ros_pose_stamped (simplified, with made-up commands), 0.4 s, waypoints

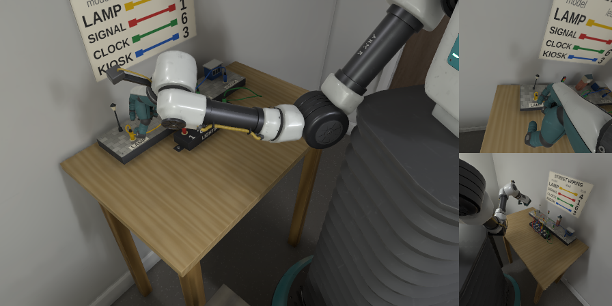R 584 -302 147, 39 7 -92, 17 -99 0, 25, tips 16 20 106, 17 74 107, 7 44 74, -10 40 66, -21 39 60. Base. Camera 498 332 633, -16 -71 -69, -97 23 -1
pose: {position: {x: 0.5838, y: -0.3021, z: 0.1472}, orientation: {x: -0.975, y: -0.084, z: -0.204, w: 0.018}}
gripper: {position: 0.0246}
thumb: {thumb_x: 0.0163, thumb_y: 0.0196, thumb_z: 0.1063}
index: {index_x: 0.0165, index_y: 0.0743, index_z: 0.1072}
middle: {middle_x: 0.0066, middle_y: 0.0440, middle_z: 0.0741}
ring: {ring_x: -0.0097, ring_y: 0.0402, ring_z: 0.0659}
little: {little_x: -0.0209, little_y: 0.0394, little_z: 0.0598}
base: {forward: 0.0000, left: 0.0000, turn_left: 0.000}

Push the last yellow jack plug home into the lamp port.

pose: {position: {x: 0.5796, y: -0.2824, z: 0.1558}, orientation: {x: -0.972, y: -0.092, z: -0.214, w: 0.022}}
gripper: {position: 0.0252}
thumb: {thumb_x: 0.0162, thumb_y: 0.0182, thumb_z: 0.1058}
index: {index_x: 0.0160, index_y: 0.0752, index_z: 0.1069}
middle: {middle_x: 0.0066, middle_y: 0.0439, middle_z: 0.0734}
ring: {ring_x: -0.0098, ring_y: 0.0411, ring_z: 0.0653}
little: {little_x: -0.0207, little_y: 0.0395, little_z: 0.0594}
base: {forward: 0.0001, left: 0.0001, turn_left: 0.001}
